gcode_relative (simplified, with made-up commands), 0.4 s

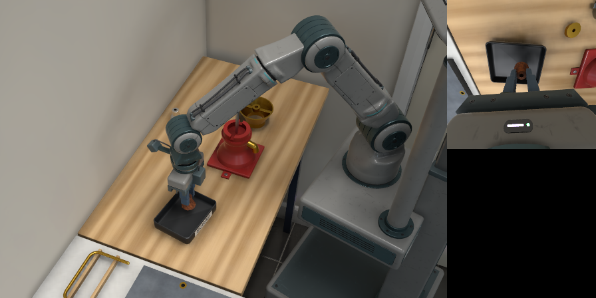R 383 426 74, 0 0 -100, 22 -98 0, 20. Camera -198 1104 1194, 39 -56 -73, -82 -57 0

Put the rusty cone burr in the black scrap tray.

G91 G1 X0.2 Y0.3 Z-13.5 A0.0 B0.0 C0.0 S0.4
